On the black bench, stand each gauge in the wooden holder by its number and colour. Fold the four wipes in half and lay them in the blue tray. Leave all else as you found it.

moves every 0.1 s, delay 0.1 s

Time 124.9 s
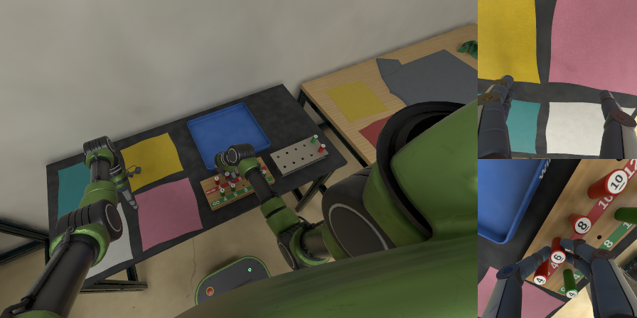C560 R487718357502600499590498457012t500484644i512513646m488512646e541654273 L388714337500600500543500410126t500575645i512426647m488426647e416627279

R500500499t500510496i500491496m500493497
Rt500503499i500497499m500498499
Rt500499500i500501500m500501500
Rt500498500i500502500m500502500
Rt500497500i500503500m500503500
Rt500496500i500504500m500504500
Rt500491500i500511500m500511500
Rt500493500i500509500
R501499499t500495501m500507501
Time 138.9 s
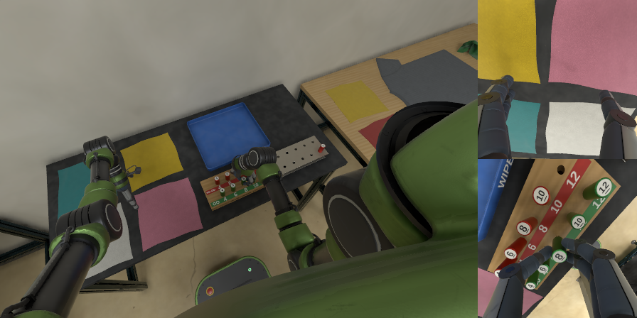C560 R504713349502600498590497457012t500485645i512515646m488514647e546654261 L388714337500600500543500410126t500575645i512426647m488426647e416627280

hold
hold
R500499499
hold
R500499499
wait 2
R500500499
R500501499
R501502499
R501502499
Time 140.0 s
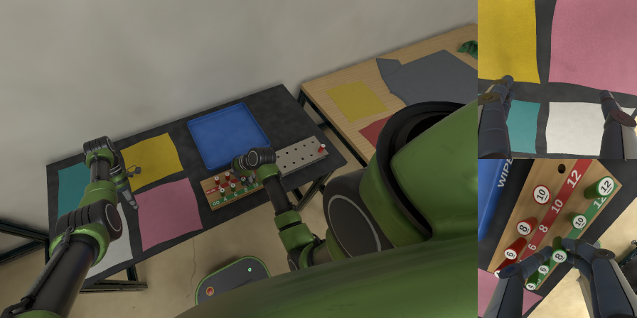C560 R504713349502600498590497457012t500485645i512515646m488514647e546654261 L388714337500600500543500410126t500575645i512426647m488426647e416627280

R501502499
R500502499
hold
hold
hold
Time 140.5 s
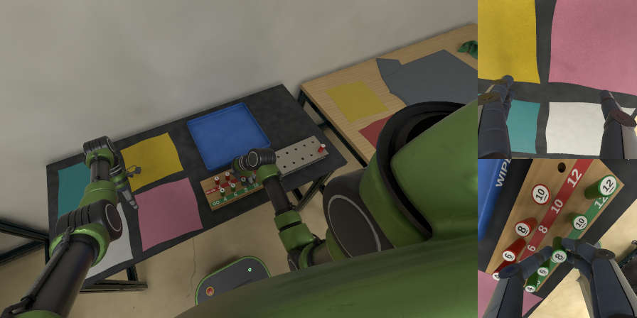C560 R504714349502600498590497457012t500485645i512515646m488514647e546654261 L388714337500600500543500410126t500575645i512426647m488426647e416627280

R501501499
R501503499
R501505499500500501500
R501505499
R501505499
R501505499500500501500
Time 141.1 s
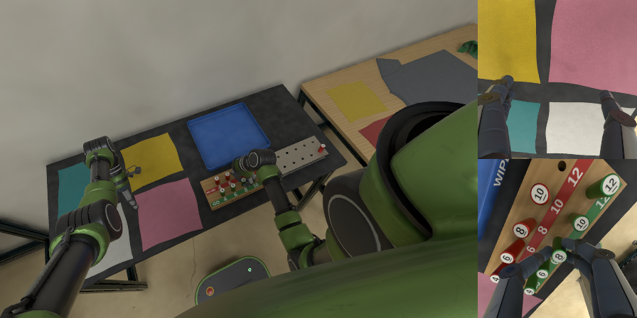C560 R504716349502600498590497457012t500485645i512515646m488514647e546654261 L388714337500600500543500410126t500575645i512426647m488426647e416627280

R501505499
R501505499
hold
hold
hold
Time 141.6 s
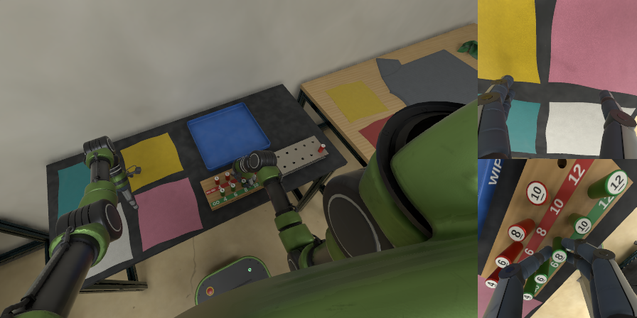C560 R504718349501600498590498457012t500485645i512515646m488514647e546654261 L388714337500600500543500410126t500575645i512426647m488426647e416627280

R500500499499500500500t500508497i500493497m500492497
Rt500503499i500498499m500497499
Rt500499500i500501500m500501500
Rt500498500i500502500m500502500
Rt500497500i500503500m500503500
Rt500496500i500504500m500504500
Rt500490500i500511500m500511500
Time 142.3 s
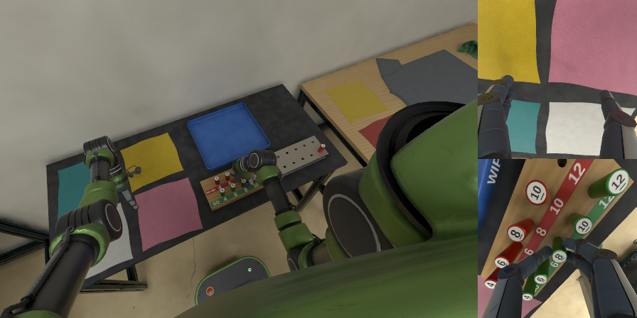C560 R504718349501600497590498457017t500483645i512517646m488516647e546654261 L388714337500600500543500410126t500575645i512426647m488426647e416627280

Ri500508500m500509499
hold
Rm500502500
hold
hold
R501494499
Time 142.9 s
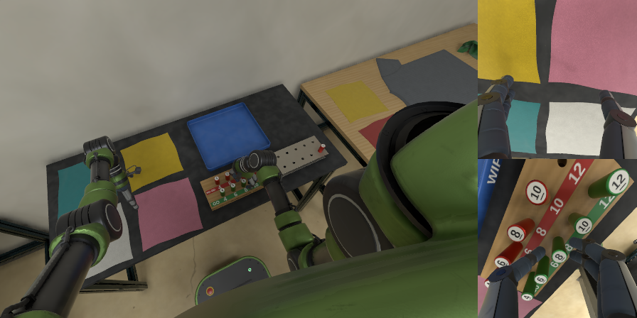C560 R504718349501600497590498457036t500473645i512526647m488526647e546654261 L388714337500600500543500410126t500575645i512426647m488426647e416627280

R501489499
R501481499
R500476499
R501472500
R505472501
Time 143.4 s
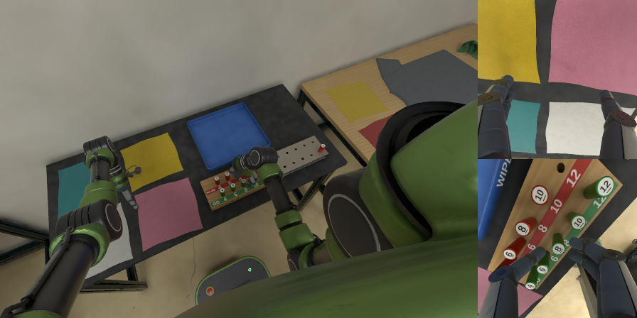C560 R504712349501600497590498457036t500473645i512526647m488526647e546654261 L388714337500600500543500410126t500575645i512426647m488426647e416627280

R519477508
R535483516
R549491523501500500500
R555496526
R558499526
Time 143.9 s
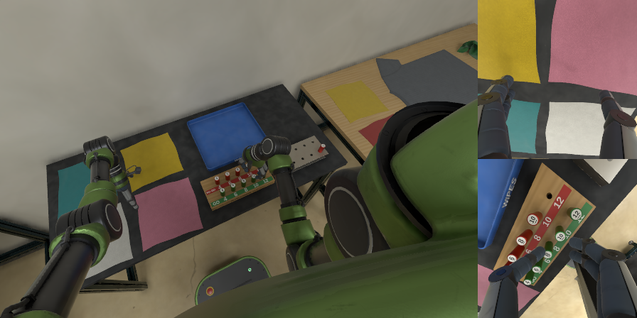C560 R516704355500600497590498457036t500473645i512526647m488526647e545655263 L388714337500600500543500410126t500575645i512426647m488426647e416627280

R559499527
R560500527501500500500
R560500527
R559500527
R559499527
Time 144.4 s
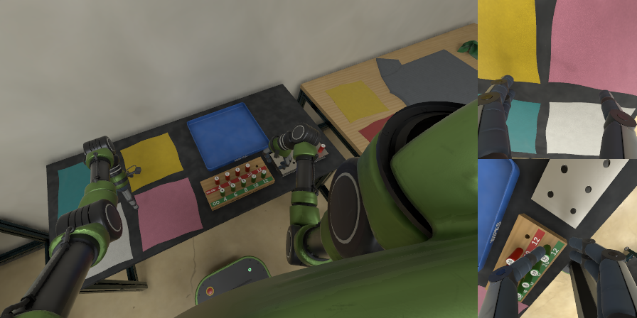C560 R541704367500600498590500457036t500473645i512526647m488526647e545654273 L388714337500600500543500410126t500575645i512426647m488426647e416627279

R559499527
R559499527
R559499527
R559499527501500500500
R559499526
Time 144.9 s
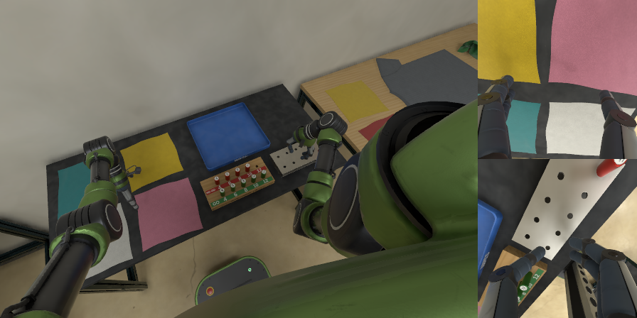C560 R567704379500600498590500457036t500473645i512526647m488526647e552652289 L388714337500600500543500410126t500575645i512426647m488426647e416627279

R558499526
R558499526501500499500
R556500526
R545506520
R531513514
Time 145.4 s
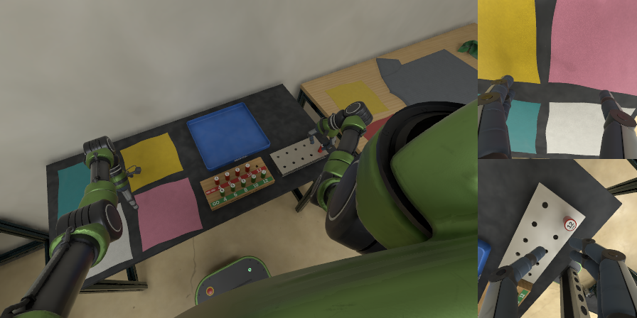C560 R591705391499600499590500457036t500473645i512526647m488526647e565644306 L388714337500600500543500410126t500575645i512426647m488426647e416627279

R516519506
R506521502
R501520499
R499518499
R499514498
